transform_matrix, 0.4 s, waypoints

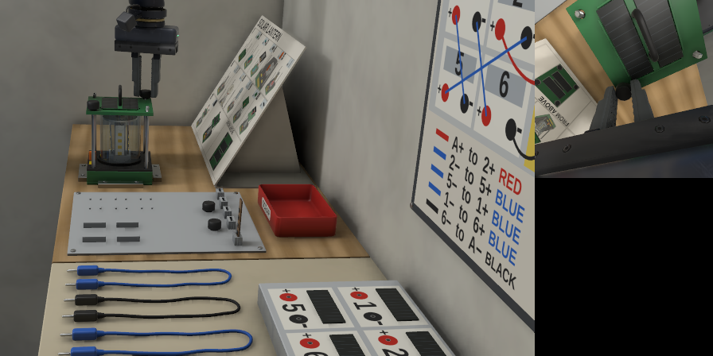R 488 70 953, 0 0 -100, -98 19 0, 21. Base. Camera 425 -1413 1283, 19 93 -31, 98 -18 7
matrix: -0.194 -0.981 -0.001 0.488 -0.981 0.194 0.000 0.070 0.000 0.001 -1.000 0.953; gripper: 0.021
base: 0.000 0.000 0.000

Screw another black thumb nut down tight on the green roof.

matrix: -0.859 -0.512 -0.001 0.487 -0.512 0.859 0.001 0.070 0.001 0.001 -1.000 0.953; gripper: 0.031
